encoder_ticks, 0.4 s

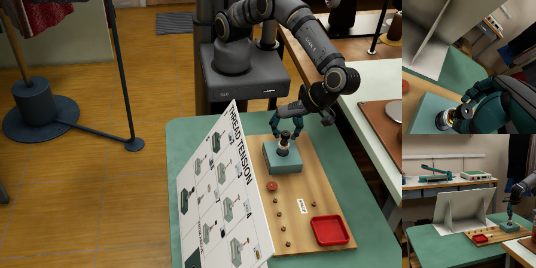R joints -22 46 -5 63 -22 98 136, 512 68 117, 0 1 -100, -45 -89 -1, 28, tips 12 19 104, 20 59 106, 5 59 105. Torso joints 492. Base. Camera 1277 -230 840, -74 7 -67, 11 99 -2
1802,2567,1991,2764,1799,3163,3596,28,12,19,104,20,59,106,5,59,105,492,0,0,2048

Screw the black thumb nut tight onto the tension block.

1816,2309,2062,3170,1551,2732,3231,30,13,18,105,20,61,106,5,62,105,491,0,0,2048
